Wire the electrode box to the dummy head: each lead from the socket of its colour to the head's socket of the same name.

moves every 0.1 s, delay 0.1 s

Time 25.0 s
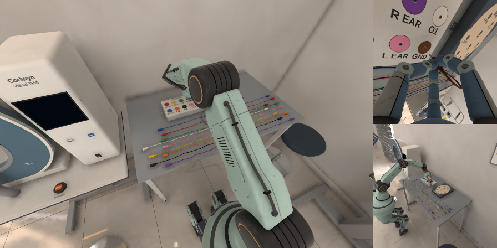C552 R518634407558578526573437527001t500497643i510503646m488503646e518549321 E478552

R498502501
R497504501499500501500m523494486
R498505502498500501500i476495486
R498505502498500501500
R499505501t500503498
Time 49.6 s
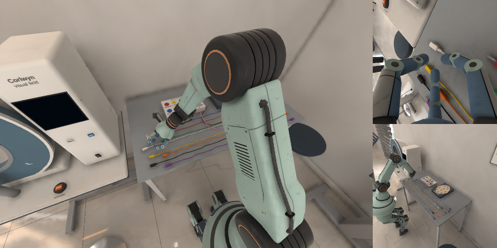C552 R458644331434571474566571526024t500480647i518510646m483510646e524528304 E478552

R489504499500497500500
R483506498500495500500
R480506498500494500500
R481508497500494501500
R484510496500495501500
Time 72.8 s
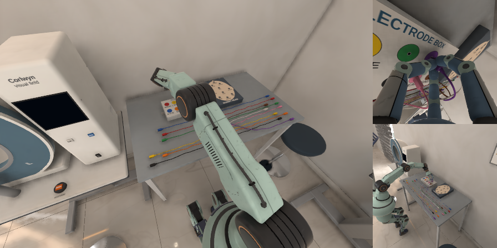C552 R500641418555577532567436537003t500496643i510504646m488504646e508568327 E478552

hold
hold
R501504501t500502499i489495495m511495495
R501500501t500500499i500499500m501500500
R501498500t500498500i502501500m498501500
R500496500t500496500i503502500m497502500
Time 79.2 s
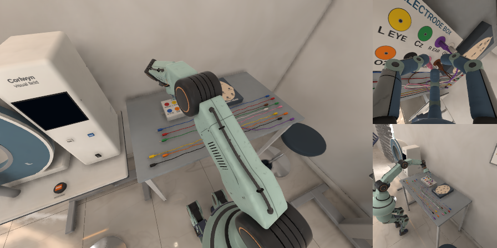C552 R493631407547584527574445540023t500481646i517510647m483510647e509556321 E478552

R489496457492501516500
R490498457492502517500
R490499456491502517500
R491500456491501517500
R492501456491501517500
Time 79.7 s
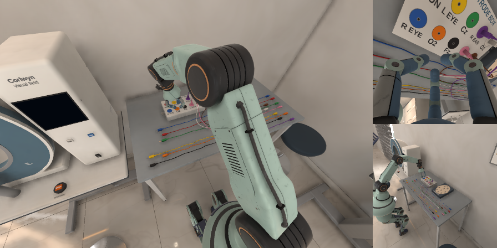C552 R487630383521597514586475544023t500481646i517510647m483510647e516535309 E478552

R492502457491502517500
R492503456491502517500
R492504456492501517500
R493505456492501517500
R493505456491501517500
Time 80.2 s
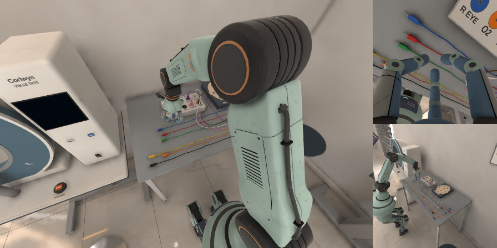C552 R482631361494600500590506543023t500481646i517510647m483510647e525523297 E478552

R493506456491501517500
R493507456492501517500
R493508457492501517500
R493510456491501517500
R493511459492501516500
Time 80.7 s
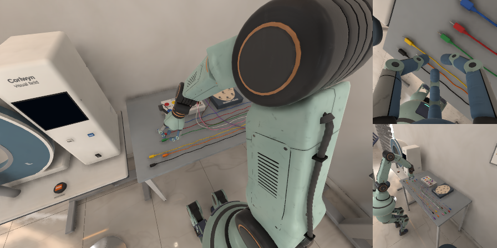C552 R477634334460590485583542536023t500481646i517510647m483510647e532516290 E478552

R494511461493501515500
R495511465493501514500
R495511471494500512500
R495511478495500509500
R496511482496500507500
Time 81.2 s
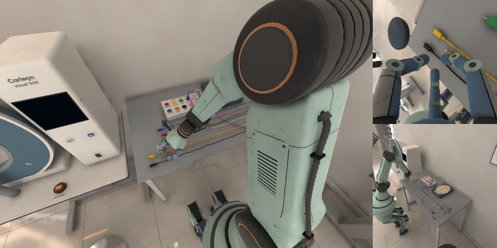C552 R474639316440577477571564529023t500481646i517510647m483510647e532517291 E478552

R497510487498500505500
R497509492
R498506496499500501500
hold
hold
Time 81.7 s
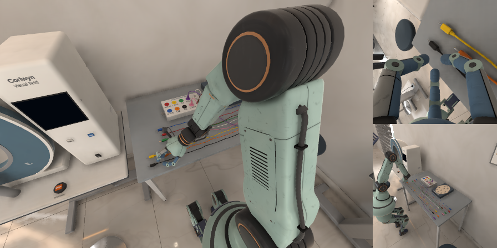C552 R472644309434571474566571526023t500481646i517510647m483510647e530520295 E478552

hold
R495502499
R489504498
R483505496
R480506496
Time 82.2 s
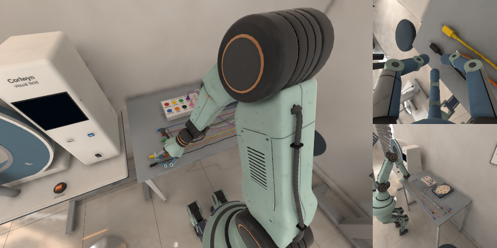C552 R469645309434571474566571526023t500481646i517510647m483510647e529520296 E478552

R480508496
R483509495
R489511497
R495512499500501500500
R499510500
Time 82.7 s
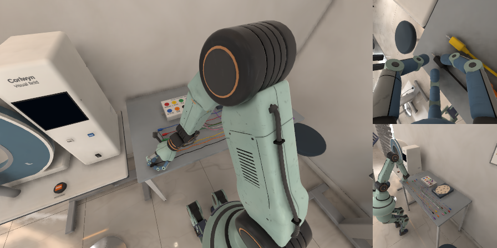C552 R461650307434571474566571526023t500481646i517510647m483510647e522524298 E478552

R500507500
R500504500
Rm499503501
Ri501504501m499504501
Rm499505501
Rt500504500i497502501m504502501
Ri497501501
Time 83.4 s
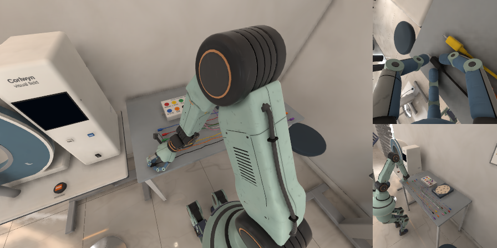C552 R460652307434571474566571526021t500481646i517507645m483507645e521526300 E478552

Rt500504500i496501501m504501501
Rt500504500i496500501m504500501
Rt500504500i496500501m504500501
Rt500504500i500503500m500503500
Rt500505500i500503500m500503500
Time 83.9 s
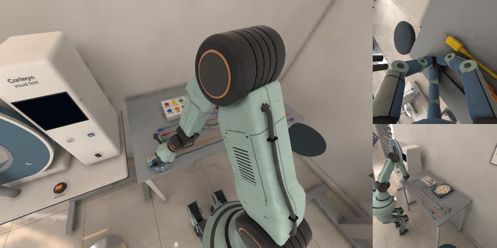C552 R460652307434571474566571526010t500487646i513504647m488504647e521526300 E478552

Rt500504500
Rt500500499i499502500m502502500
Rt500505497i491497497m509497497
Rt500510494i485493492m515494492
Rt500513493i481491489m519492489
hold
R500497500i482493489
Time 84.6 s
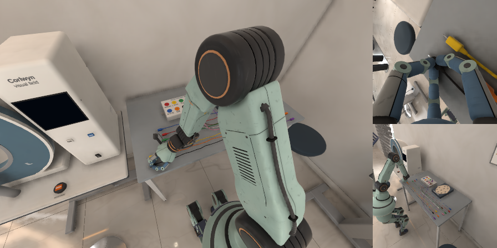C552 R460652307434571474566571526005t500492645i512504645m489504645e521526300 E478552

R500493500m518493489
R501488500t500508495i481493488
R502485500
R502484501
R502486501
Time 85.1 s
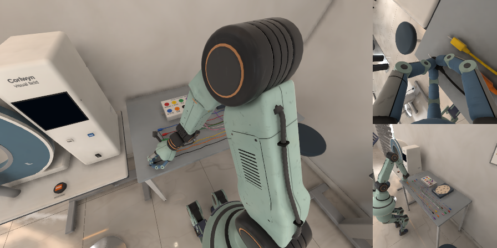C552 R461647307434571474566571526003t500494644i511504645m489503645e523523297 E478552

R502488501
R502491501t500507496i481494488m519493488
R502495501
hold
R500500500
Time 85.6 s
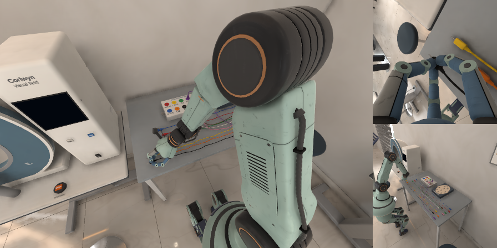C552 R462642307434571474566571526003t500494644i511504645m489503645e526520293 E478552

hold
R500499500
R501495502501500499500t500507497i480494489m520494488
R501490506501500498500
R503486511502500495500
R504486516503500492500t500506496i479494487
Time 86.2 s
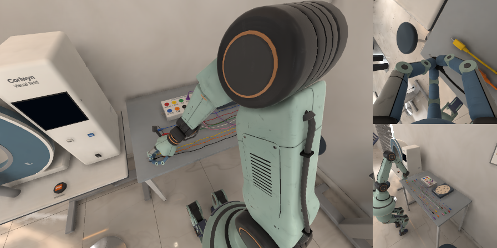C552 R462639309436573475568569526003t500494644i512504646m489504645e528518291 E478552

R506486522504500489500
R508486529505500486500m521494487
R509487533506500485500t500506497i480494488m520494488
R510489535506500484500i480495488m520495488
R511490538507500483500
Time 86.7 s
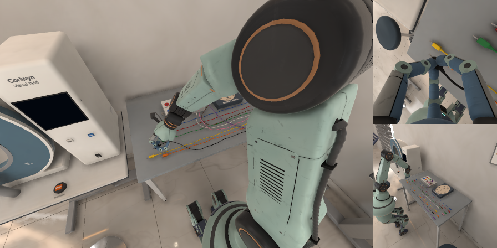C552 R467632323455587482581549532003t500494644i511504645m489504645e531515286 E478552

R512491540507500482500i479495488m521495487
R512492541507500482500t500505497
R512494540507500482500
R512495540507500482500
R512496539507500482500
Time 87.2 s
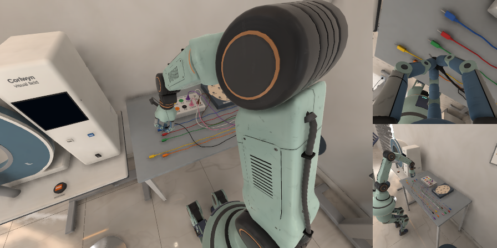C552 R474628346486599494592516536003t500494644i511505645m489504645e527518290 E478552

R512497540507500481500
R512499539507500482500t500505498
R513500540507500482500
R513501539507500481500
R513502540507499481500
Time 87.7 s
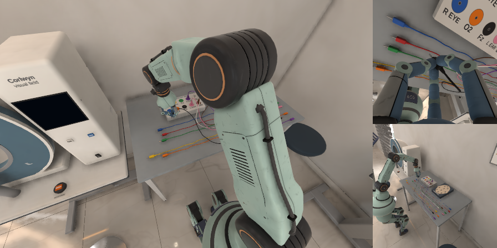C552 R482627368519598507591480536004t500494644i511505645m489504645e519527300 E478552

R513504540507499482500
R514506538506500482500t500504497
R513507534506500483500t500504498
R511509530506499485500
R510510526505499487500
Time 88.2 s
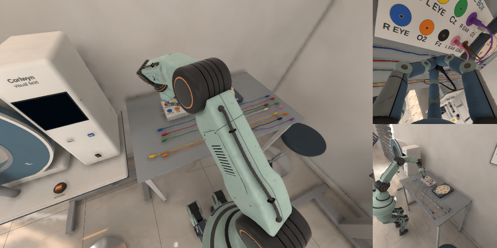C552 R489628389549586518579448532004t500494644i511505645m489504645e509543312 E478552

R509512521503499490500t500504498m522495487
R508513516503500492500i478495487
R507512510502500495500t500503498
R505510506
hold
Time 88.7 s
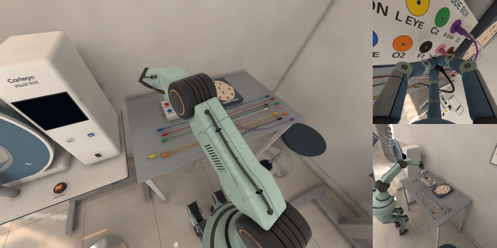C552 R494634398560577523571436529004t500494644i511505645m489504645e505556318 E478552

R500502500t500503499
hold
hold
hold
hold
R500504500
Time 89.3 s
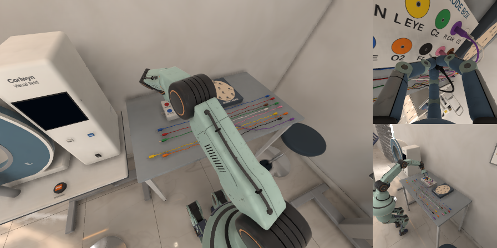C552 R494635399560577523571436529004t500494645i511505645m489504645e505557319 E478552

R501507501m522495486
R501507501499500500500i478496487
R500505500
R500505500
R500506500t500502499
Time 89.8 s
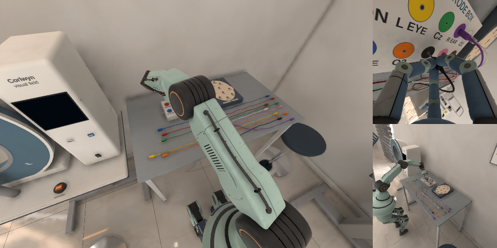C552 R494638399560577522571436530004t500494645i511505645m489504645e505558320 E478552

R500506500m523496486
R500506500
R500507500
R500508500
R500507500i477495486
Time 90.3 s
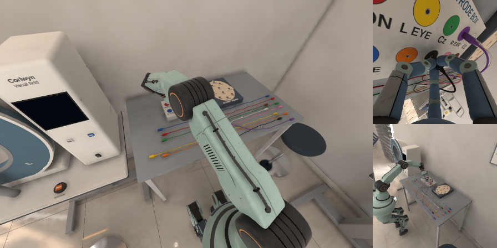C552 R494640399560577522571436529004t500494644i511505645m489505645e504560320 E478552

R500508500
hold
hold
hold
R501504500
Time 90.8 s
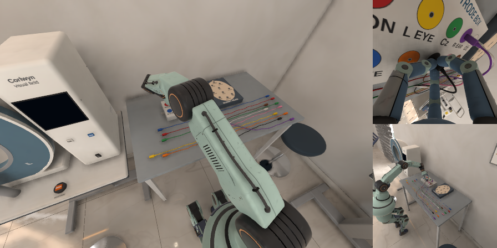C552 R494642399560577522571436529004t500495644i511506645m489506645e504561321 E478552

R501505500
hold
R500505500
hold
R501505501
R501505501
hold
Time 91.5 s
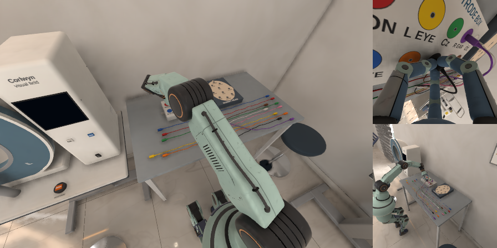C552 R494643399560577522571436529004t500496644i511507645m489506645e504561321 E478552

hold
R501501500
R501498500
R500498501
hold
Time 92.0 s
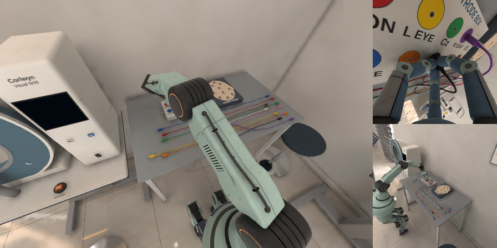C552 R494642399560577522571436529004t500495644i511506645m489506645e504560320 E478552

R500499500
hold
Ri484494490m517494490
Rt500501500i494499497m506499497
Rt500499500i501501500m499501500
Rt500497500i502502500m497502500
Rt500495500i504503500m496503500
Rt500488501i506505500m494505500
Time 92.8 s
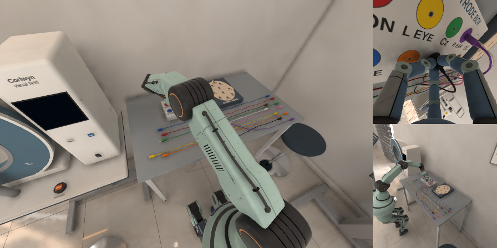C552 R494642399560577522571436530008t500493644i513506645m487506646e504560320 E478552

Rt500489502i505504501m495504501
Ri502501501m499502501
Rt500494502
R500500500t500493502
R499498500t500493503i499500500
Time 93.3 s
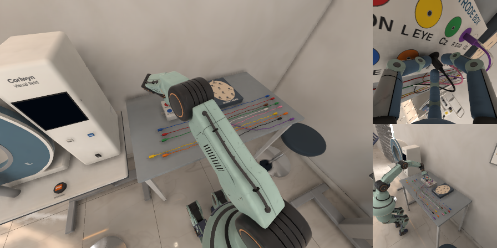C552 R494642399560577522571436529021t500485645i518510646m482510646e504560320 E478552

R498495499t500493503
R496493498t500494502
R493491495500500501500t500496501
R490490491499500503500t500501499
R490490488498500506500t500503499
